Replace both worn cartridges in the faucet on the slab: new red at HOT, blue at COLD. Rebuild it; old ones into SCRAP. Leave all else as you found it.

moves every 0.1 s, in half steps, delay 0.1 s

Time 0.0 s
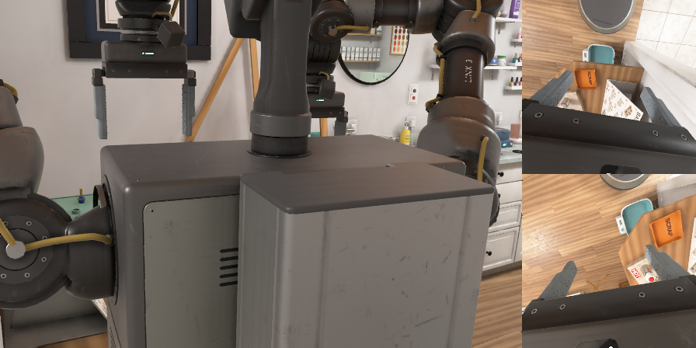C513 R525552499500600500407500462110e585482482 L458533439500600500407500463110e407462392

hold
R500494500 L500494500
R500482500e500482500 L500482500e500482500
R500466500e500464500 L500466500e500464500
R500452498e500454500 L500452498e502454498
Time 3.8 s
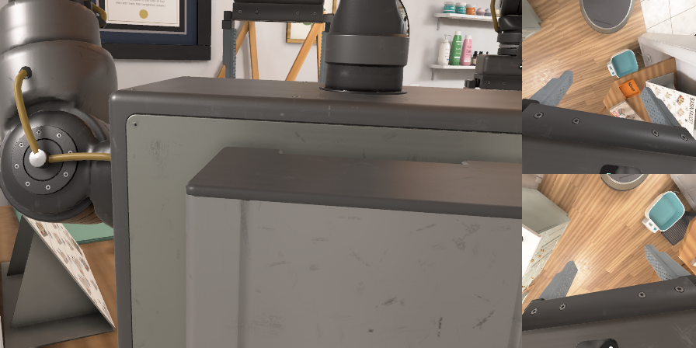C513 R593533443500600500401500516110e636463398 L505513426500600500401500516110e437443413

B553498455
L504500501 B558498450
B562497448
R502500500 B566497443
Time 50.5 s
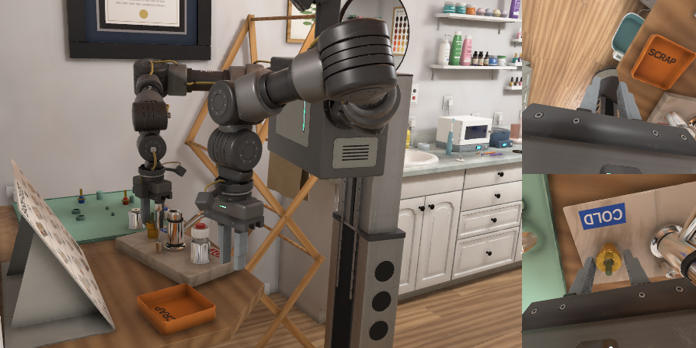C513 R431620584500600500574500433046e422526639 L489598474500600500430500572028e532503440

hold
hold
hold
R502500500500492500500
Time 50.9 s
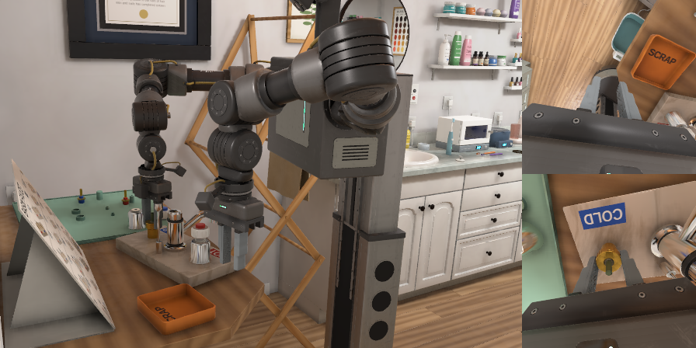C513 R431620584500600500574500433036e422526639 L489598474500600500430500572028e532503440

R502500500500454500500
R500498500500412500500e503482491
R500498500500390500500
R500498500500386500500
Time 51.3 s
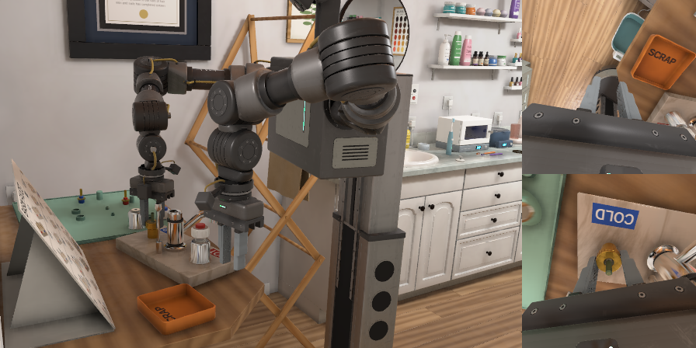C513 R431620584500600500598500480036e422524638 L489598474500600500430500572028e532503440

R500498500500386500500e503478491
R500498500500386500500
R500498500500388500500
R500498500500386500500e503478493
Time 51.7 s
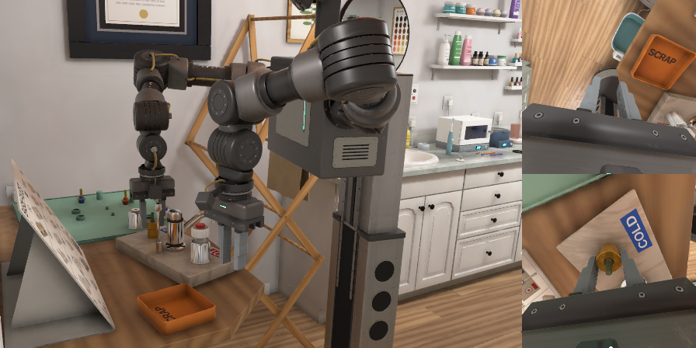C513 R431620584500600500581500558036e422520636 L489598474500600500430500572028e532503440

R500498500500384500500
R500498500500386500500
R500498500500386500500e506476487
R500498500500386500500
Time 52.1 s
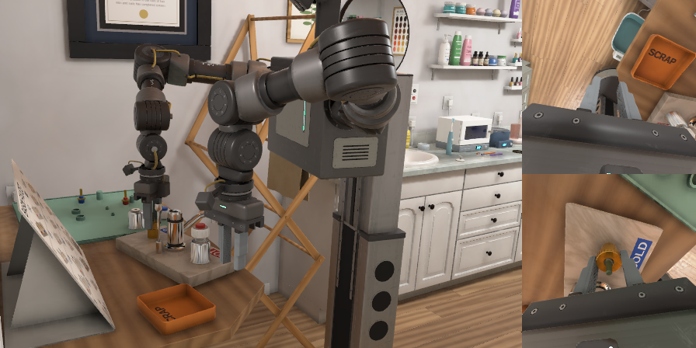C513 R431620584500600500522500598036e423517635 L489598474500600500430500572028e532503440

R500498500500386500500
R500498500500386500500
R500498500500386500500
R500498500500386500500e503494493
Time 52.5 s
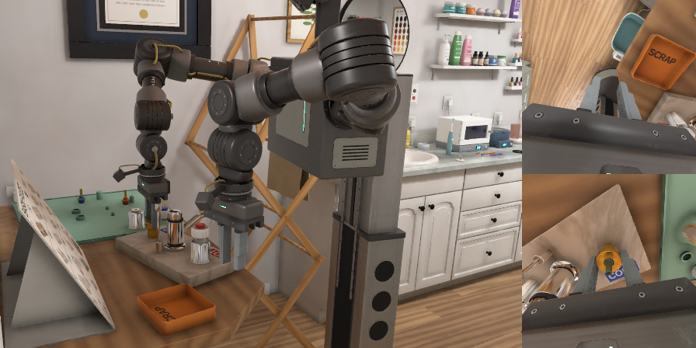C513 R431620584500600500435500576036e424512632 L489598474500600500430500572028e532503440

R500498498500386500500
R500498498500388500500e501500496
R500498498500386500500
R500498498500386500500e502496498
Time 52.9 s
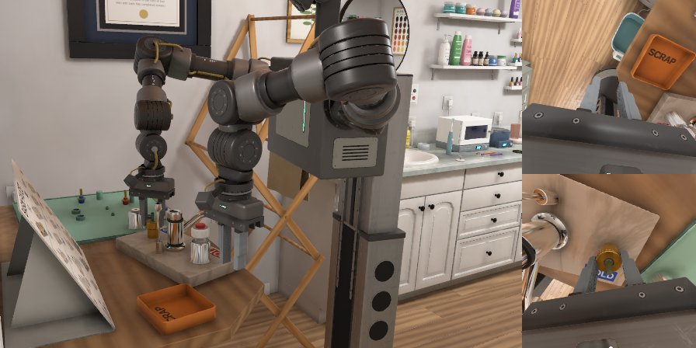C513 R431620585500600500400500503036e424511631 L489598474500600500430500572028e532503440

R500498498500386500500e499502504
R500498498500386500500
R500498498500386500500e498504502
R500498498500384500500
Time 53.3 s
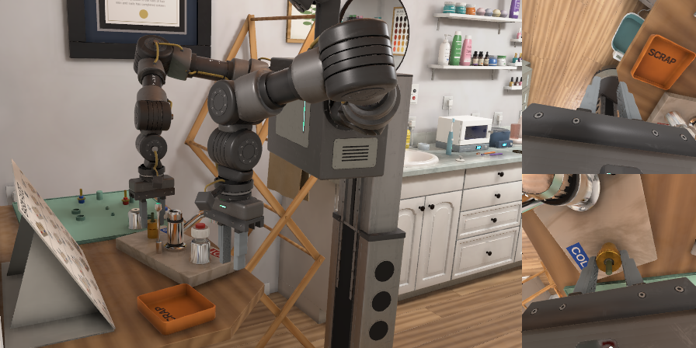C513 R431620585500600500423500436036e425511631 L489598474500600500430500572028e532504440

R502498500500386498500
R502498500500392498500
R502498500500432498500
R502500500500474500500
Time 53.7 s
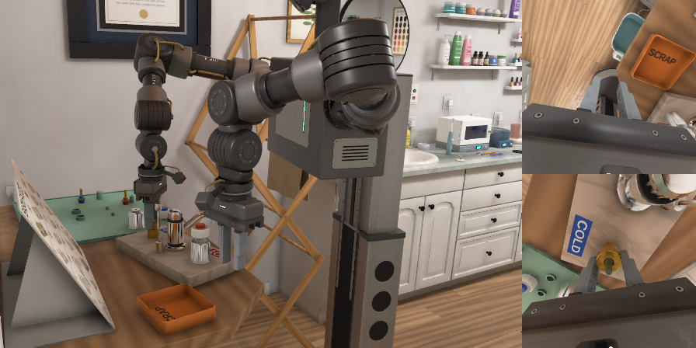C513 R431620584500600500491500400036e425509630 L489598474500600500430500572028e532503440

hold
hold
R502500500500500500510
R502500500500500500509
hold
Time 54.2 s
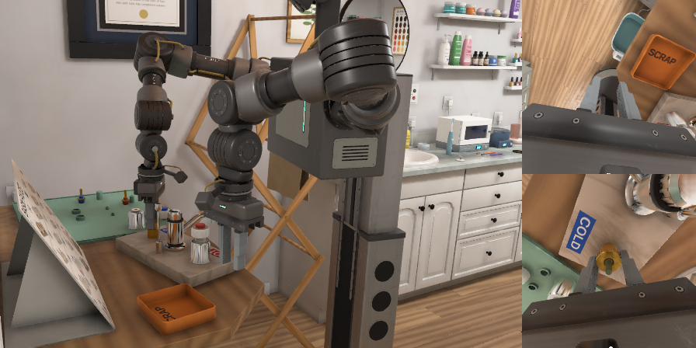C513 R431620584500600500496500400044e425509630 L489598474500600500430500572028e532503440

hold
R498500500500508500500
R498500500500546500500
R500500500500588500500
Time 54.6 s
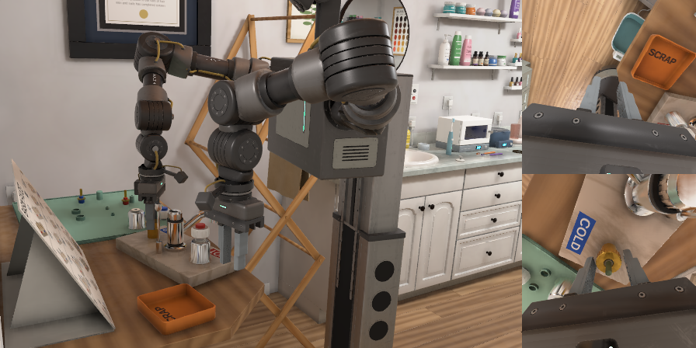C513 R431620584500600500490500401045e425510630 L489598474500600500430500572028e532503440

R500500502500610500500
R500498502500614500500
R500500500500616500500
R500500500500614500500
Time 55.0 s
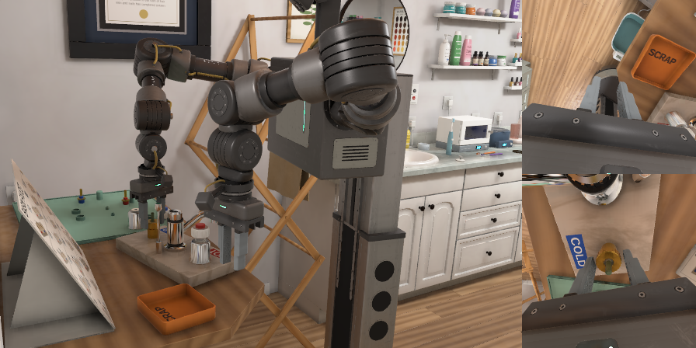C513 R431620584500600500422500437045e423515634 L489598474500600500430500572028e532503440

R500500500500614500500
R500500500500614502500e497516507
R500500500500614502500
R502500500500614500500
